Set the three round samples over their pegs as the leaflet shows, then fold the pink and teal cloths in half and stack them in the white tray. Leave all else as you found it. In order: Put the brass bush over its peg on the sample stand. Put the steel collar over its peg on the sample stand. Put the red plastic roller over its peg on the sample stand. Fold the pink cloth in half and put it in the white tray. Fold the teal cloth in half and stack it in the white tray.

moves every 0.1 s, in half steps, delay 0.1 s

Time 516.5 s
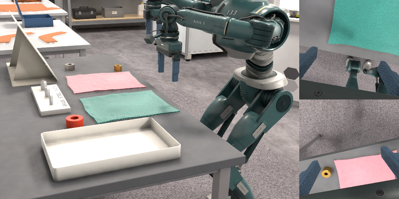C519 R508581691501600500538500407110e507539765 L519597586500600500462500593110e590553565

hold
B501501500
B505505498
B509510496
B514515495
B519519494
B523523492
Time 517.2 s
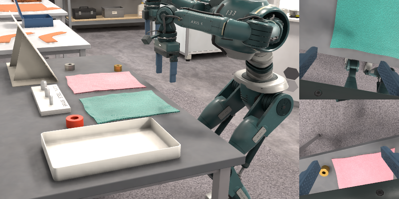C519 R506581687500600500537500407110e506539762 L517597582500600500463500593110e587553560

B527527490
B530531489
B533534488
B535535488
B536537487
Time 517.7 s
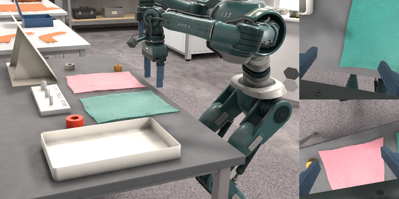C519 R498581672500600500534500406110e501539746 L505597567500600500467500594110e574553542

B537538486
B537538486
B538538487
B537537487
B535535487
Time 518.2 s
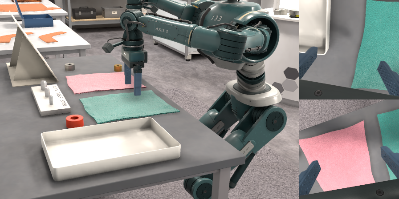C519 R486581652500600500529500404110e493539726 L488597547500600500471500596110e556553519

B532533488
B529530490
B527527491
B523524492
B519520493
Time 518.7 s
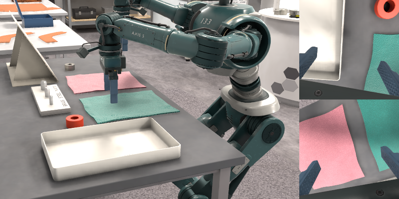C519 R475581635500600500525500403110e485539709 L472597530500600500475500597110e539553499

B514515494
B510510496
hold
hold
hold
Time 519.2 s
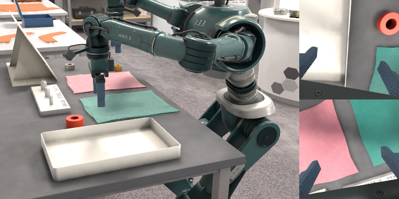C519 R470581628501600500523500403110e481539702 L466597523500600500477500597110e532553491

hold
hold
R499504510502518500500
R500506522504536502497
R498510532504552504500
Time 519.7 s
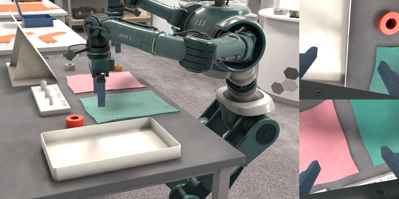C519 R470582629501600500519500402110e481539703 L466597524500600500477500597110e532553492

R499512536504560506497
R497512538504564506500
R497512540504564506500e518496525
R497512540504564506500e520494527
R499512538505564508497
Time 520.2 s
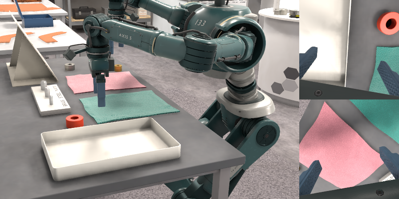C519 R469585639498600505467504406105e485539709 L466597524500600500477500597110e532553492

R499512538505564508500
R499512538505564508500
R497512538503564510500
R497512538503564510496
R497512540503564510500e520500523
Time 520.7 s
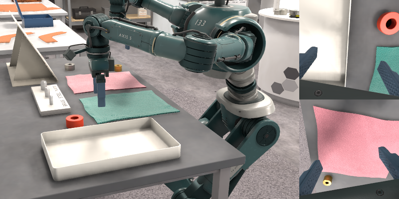C519 R469588649495599511420502440102e490540716 L466597524500600500477500597110e532553492

R499512540503564512500
R499510538503562514500
R497512538503562514497
R497512538501564514500
R499512538501564514500
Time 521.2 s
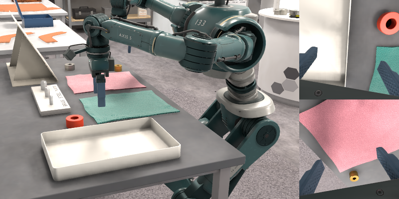C519 R468591659492598517400493494095e495541722 L466597524500600500477500597110e532553492

R499512538501564514500
R499512538501562516497
R497512538499562518500e521508519
R497512538499562518500e524506520
R497512538499562518500
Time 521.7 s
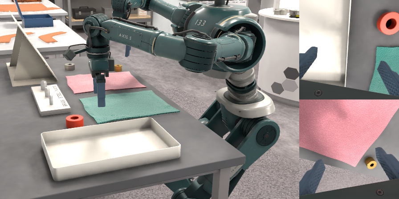C519 R467594669490597523415479549092e500544727 L466597524500600500477500597110e532553492

R499512540499562518496
R499512538499560520500
R499512538499560520500
R497512538497560520500
R497512540498562522497
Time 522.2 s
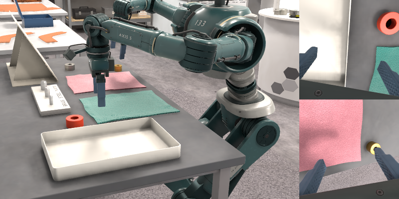C519 R466597679487595528458469585088e505548732 L466597524500600500477500597110e532553492

R499512538498560522500
R499510538498560522500
R497512538498560524500
R497512538498560526497
R499512538496558526500
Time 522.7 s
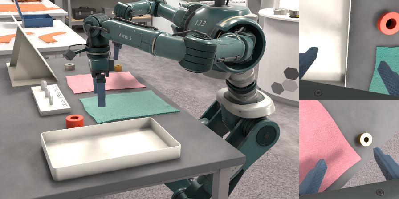C519 R466600690485593534516469594085e511553737 L466597524500600500477500597110e532553492

R499510538496558526500
R497512538496560526500
R497510538496558526496
R499512538494558529500
R499510536494554527500
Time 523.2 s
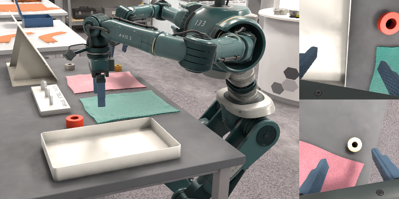C519 R465603700482590539568483571078e518558740 L466597524500600500477500597110e532553492

R498508530496546522500
R498506522497534518500
R499504512499518510500
hold
R500500500500500500500
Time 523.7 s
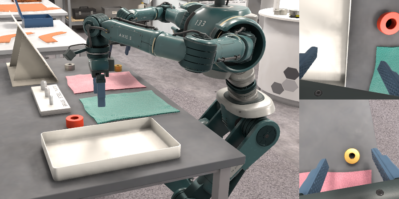C519 R464605707480588542591500542078e523560742 L466597524500600500477500597110e532553492

hold
R500504500500500500494
R498522504
R499544508500500500490
R501562508
R501570508
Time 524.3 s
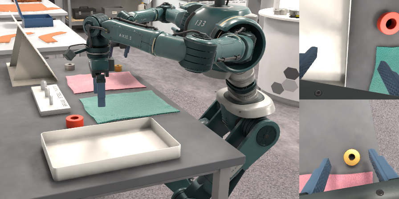C519 R464610708480588542591500542068e523561742 L466597524500600500477500597110e532553492

R500562504
R500548502
R500526500
hold
hold
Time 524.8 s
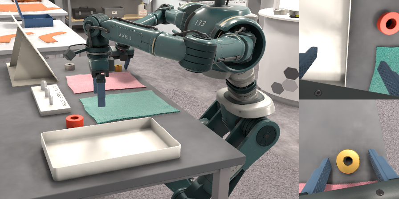C519 R464624709481588543591500542068e523562742 L466597524500600500477500597110e532553492

R500500500500500500460
R500500500500500500460
R500500500500500500460
R500500500500500500460
R500500500500500500460
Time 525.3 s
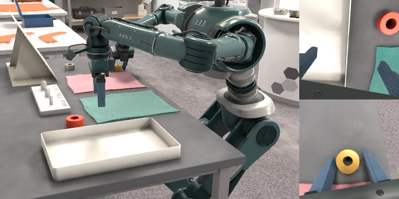C519 R464624709480588543591500542045e523562742 L466597524500600500477500597110e532553492

R500500500500500500463
hold
hold
R500470500
R498438496
R495414484500496500500
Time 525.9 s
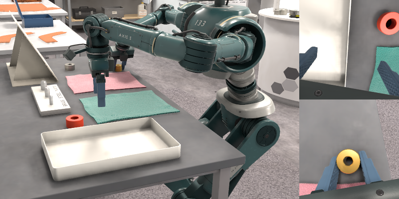C519 R464622709481588542591500542036e523562742 L466597524500600500477500597110e532553492

R489412465498490498500
R477438427496478494500
R466470394495468492500
R463492376495462492500e404464449
R463498372494460494500e409462440
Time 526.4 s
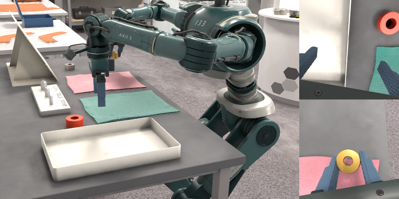C519 R460605695478590537584498555036e513557738 L466597524500600500477500597110e532553492

R463498374494460496500
R461500372494460498500
R461500372494460498500
R463500372496460498500
R463498372496460500500e438484412
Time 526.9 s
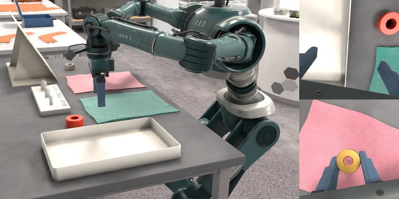C519 R450605661471593523559498581036e490550720 L466597524500600500477500597110e532553492

R461498372496460502500e446486412
R459498373496458504500e454492413
R461500372496458504500e459496409
R461498372498460506500
R461496372499460508500
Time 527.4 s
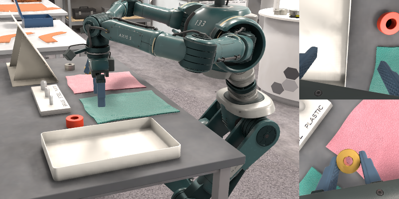C519 R441605627464593509525501597036e476547696 L466597524500600500477500597110e532553492

R459496373499460508500
R459498373499460510500
R461496376501460510500
R464496386501464512500
R469496408501472510500
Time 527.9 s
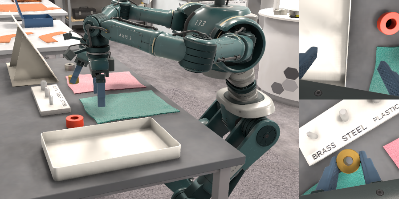C519 R432605594458591495490501599036e471549670 L466597524500600500477500597110e532553492

R477496435501480508500
R486496467498488506500
hold
hold
hold
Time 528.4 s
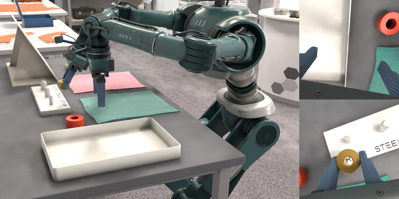C519 R427605579455588487474500597036e471551659 L466597524500600500477500597110e532553492

hold
hold
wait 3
R478502496
R457506489
R449510484
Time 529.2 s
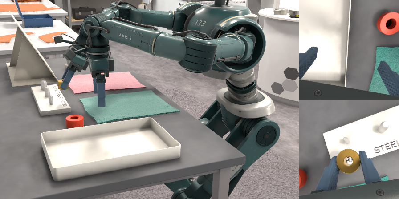C519 R425605579454588488474500597036e471551658 L466597524500600500477500597110e532553492

R453512481
R469516488
R486524495
R496532498
R500538498
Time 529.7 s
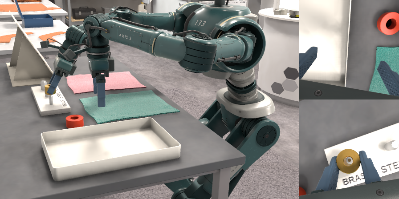C519 R416610576455588487474500597036e472556651 L466597524500600500477500597110e532553492

R500540500
R500540502
R500524502
hold
hold
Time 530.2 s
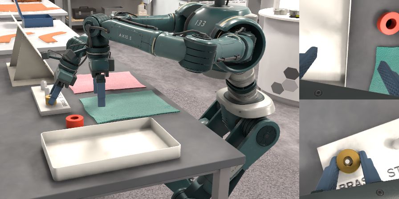C519 R416619575455588487474501597036e472561651 L466597524500600500477500597110e532553492

hold
R498500500502500500519
hold
hold
R502500500
hold
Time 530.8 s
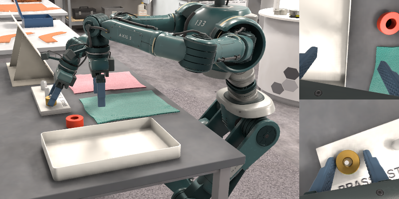C519 R415619576455588488474500597055e472561650 L466597524500600500477500597110e532553492

hold
hold
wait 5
R500472500
R501442508500500500503
R499428536e495452542
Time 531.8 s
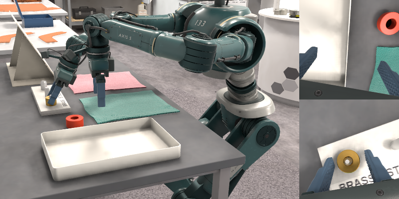C519 R415615576455588488474500597055e472560650 L466597524500600500477500597110e532553492

R497440570500500500505
R491466603
R491490621500502498503
R491504627
R493504627500500500503
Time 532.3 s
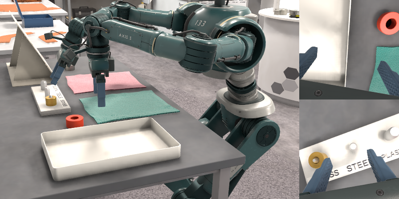C519 R414605599455588488475500597064e470552671 L466597524500600500477500597110e532553492

R493504627500500500500
R491504629500500498503
R491504627
R493504627502502498504e541504591
R493504625e544504583
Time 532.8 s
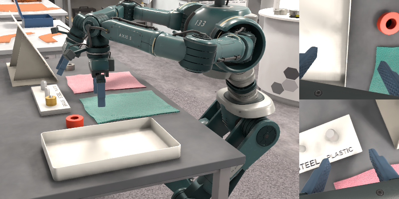C519 R411606632455588487475501597074e477553700 L466597524500600500477500597110e532553492

R491502627500502500503e550506581
R491504627e549510571
R491504627500500500503e553508566
R493502627
R493502629502500500504
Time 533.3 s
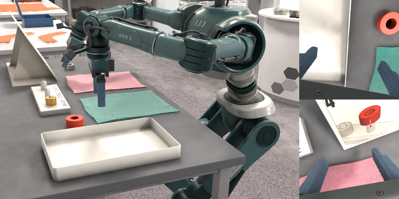C519 R409607665454588488475500597080e490555720 L466597524500600500477500597110e532553492

R491504627
R491502627500502500503
R493502623
R492502615
R493502591
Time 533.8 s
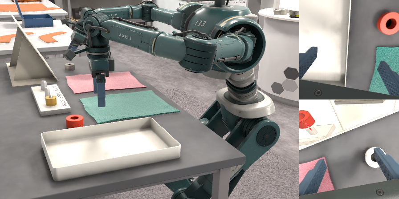C519 R407607698454588488476500597087e502558731 L466597524500600500477500597110e532553492

R495502565
R498500534
hold
hold
hold
hold
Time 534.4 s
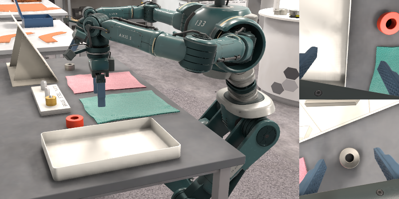C519 R406607710454588488476500597087e505559733 L466597524500600500477500597110e532553492

R498522496500500498495
R495544492500500498491
R495560492
R498564494e494510496
R500556498e494508498
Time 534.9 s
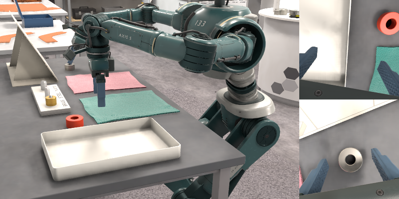C519 R405617708455589488476501597078e503561732 L466597524500600500477500597110e532553492

R500544498e496506496
R500524500
R500508500
hold
R500500500502500500460
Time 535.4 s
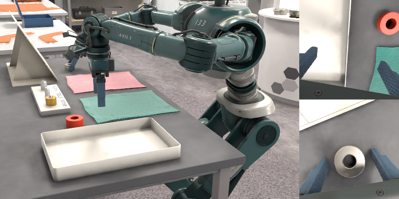C519 R405624708455588488476501597078e502562732 L466597524500600500477500597110e532553492

R500500500502500500460
R500500502500500500460
R500500502500500500460
R500500500500500502460
R500500498500500500460
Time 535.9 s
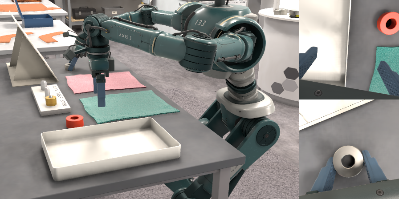C519 R405624708455588489476500597047e502562732 L466597524500600500477500597110e532553492

R500500498500500500490
R500500498500500500490
R500500498500500500490
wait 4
R500472498
R500444496
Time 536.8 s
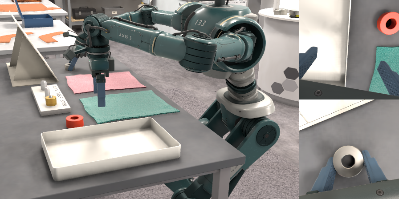C519 R405624708455588489476500597046e502562732 L466597524500600500477500597110e532553492

R499416490
R504412472
R508430437
R511462403500498500500
R514486383e474488480
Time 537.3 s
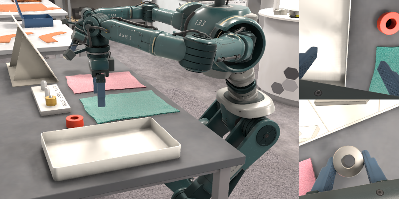C519 R406607702455588489476500597046e502558732 L466597524500600500477500597110e532553492

R515494379500498500500e466486472
R515496379498498502500e464486469
R515498379498496502500e461490465
R515498379e457492457
R517498378e452488447
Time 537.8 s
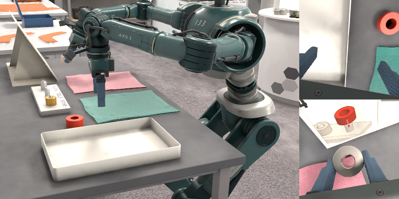C519 R410605670454588488474500597046e494555724 L466597524500600500477500597110e532553492

R517498378500498500500e452488441
R515498379e451488433
R515498377498496500500e453488427
R515498379
R515496379
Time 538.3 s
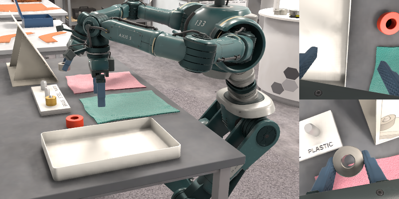C519 R414606638455588487472500596046e481552708 L466597524500600500477500597110e532553492

R515498381500498500500
R516498385
R514498395500498502500
R512496413
R508496439
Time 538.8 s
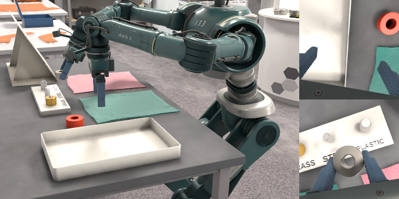C519 R418606608455588486471500596046e472552685 L466597524500600500477500597110e532553492

R506498470
R503498490
R500498500
hold
hold
hold
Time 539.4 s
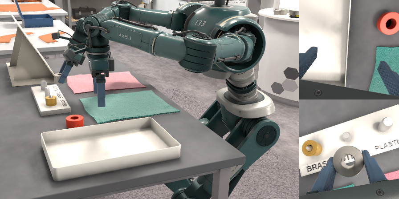C519 R420606600455588486471500596046e471552678 L466597524500600500477500597110e532553492

R478500496
R455504489
R445506484
R447508484
R463514489
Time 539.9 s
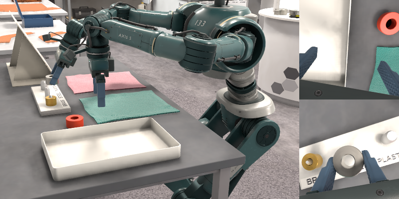C519 R411607597456589486471500596046e470554673 L466597524500600500477500597110e532553492

R482524495
R494532498e497510490
R498536500
R500540500
R500540502
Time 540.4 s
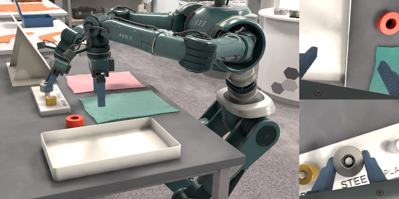C519 R407615596455588486471500596046e470557668 L466597524500600500477500597110e532553492

R500524500
R500508500
hold
hold
R500500500502498500519
hold
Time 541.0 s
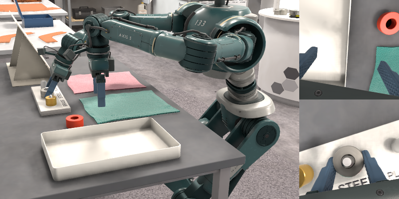C519 R407620596455588486471501596046e470560668 L466597524500600500477500597110e532553492

R502500500500500500500
hold
hold
hold
R500474500 L522494496
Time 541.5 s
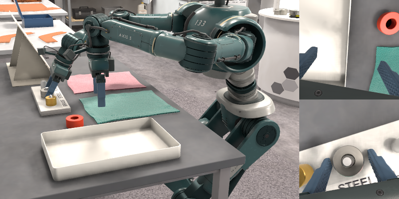C519 R407620596455588486470500595065e470560668 L466597524500600500477500597110e532553492

R504446496500498500504 L544488493
R518428473500492500500 L567480489
R534436445498484500506 L579478486
R552460416498476500500 L585476486
R565488401498470502506 L579478488
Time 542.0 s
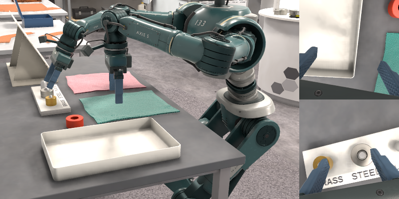C519 R412606589456588482463501593075e470554667 L481593521500600500477500597110e543553486

R568502393498468504500 L563482489
R568506393496468504506 L546488493
R570504391496466504500 L526494496
R570504393496466504506
R565504399494470506500 L500500500500500500500
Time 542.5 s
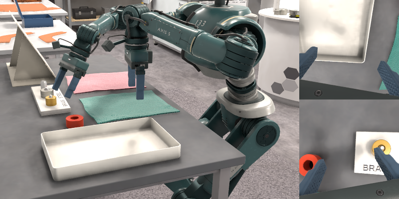C519 R432606558462586466435501576093e472555650 L493590519500600500477500597110e555554482

R561504405494472506503e518500443
R549502424496478506500e517500453 L500500500e502496500
R534500445496484504500 Le502494500
R518500473498492502500
hold
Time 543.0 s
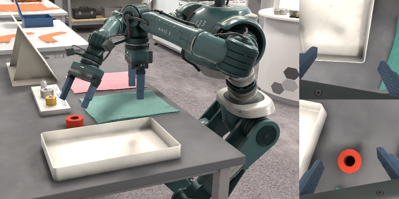C519 R443607541465583457423500564096e475556640 L493589519500600500477500597110e555553482

hold
hold
R500500500
R500504500500500500494
R500522498
R498542494500500500496
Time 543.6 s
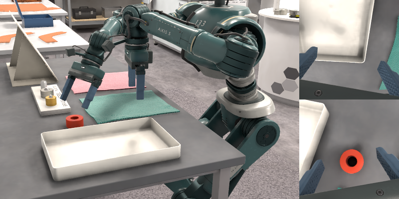C519 R443607541465583457423500563091e476556639 L493590519500600500477500597110e555553482

R498558494
R498562496
R500558498
R500544500
R500524500
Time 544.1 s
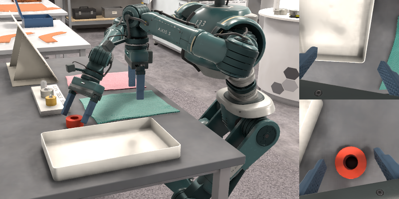C519 R443621540465583457423500564087e477564637 L493590519500600500477500597110e555553482

R500508500
hold
R500500500500498500460
R500500500500498500460
R500500500500500500460
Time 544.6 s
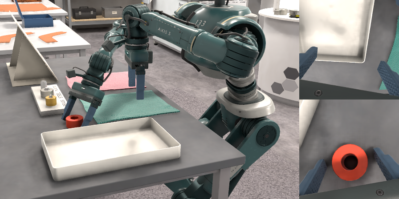C519 R443624540465583457422500563081e477566636 L493590519500600500477500597110e555553482

R500500500500500500460
R500500500500500500460
R500500500500500500460
R500500500500500500490
R500500500500500500490
R500500500500500500490
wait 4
R500472500
